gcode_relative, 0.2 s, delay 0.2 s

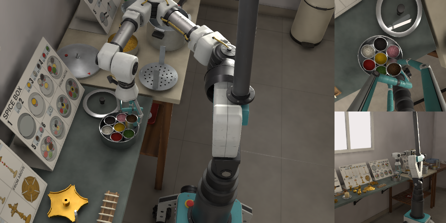R 387 -123 79, -5 -2 -100, -89 -44 5, 65, tips 0 53 155, 28 15 200, -27 16 200. Camera 246 1029 1479, 0 -66 -76, -99 -9 8

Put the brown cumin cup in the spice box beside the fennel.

G91 G1 X0.2 Y-0.4 Z-4.8 A0.0 B0.0 C0.0 S49.5
